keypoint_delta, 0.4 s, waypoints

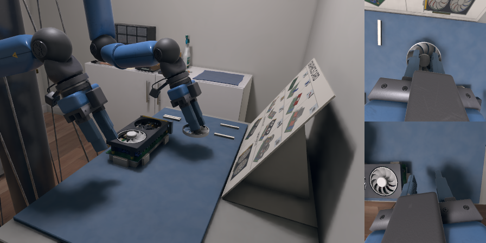R -158 284 512, 46 88 -10, -22 0 -98, 42. L 62 305 678, 44 86 -24, -46 0 -89, 26. Base. Camera 1253, 2 41 91, 100 -6 0

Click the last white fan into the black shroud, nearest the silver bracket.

R500500500 L394470526511501523488501477
